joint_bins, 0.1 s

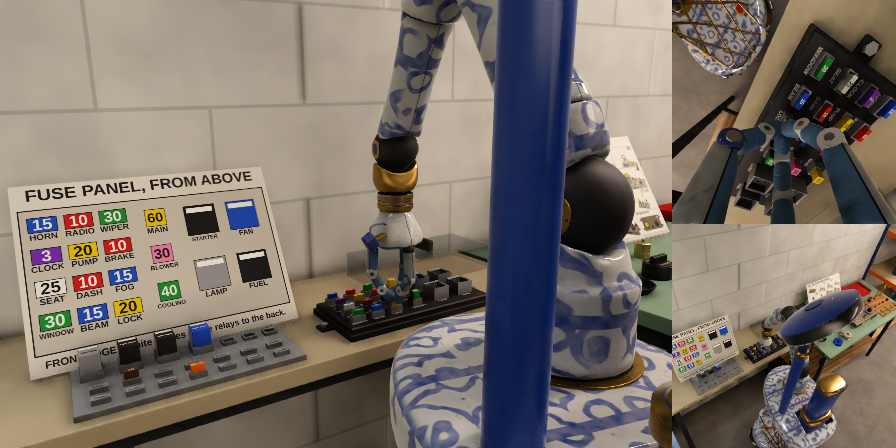R joints -22 21 -13 130 9 30 -10, 400 60 55, 0 0 -100, 98 20 0, 0, tips 0 -10 147, 7 1 145, -6 1 145. Torso joints 524. Base. Camera -384 394 376, 94 -27 -22, -29 -96 -3

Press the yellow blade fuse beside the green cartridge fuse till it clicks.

127 126 127 126 127 132 129 0 128 128 128 128 128 128 128 128 128 128 128 128 128
